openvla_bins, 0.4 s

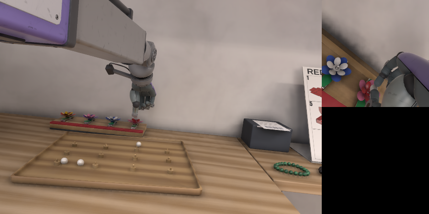R -80 33 819, -9 98 15, 6 -15 99, 0, tips 18 36 104, 20 57 103, 7 34 79, -8 30 71, -17 31 64. Base. Camera 225, 9 -98 -16

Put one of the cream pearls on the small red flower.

128 132 129 128 128 128 0 128 128 128 128 128 128 128 128 128 128 128 128 128 128 128 128 128 128
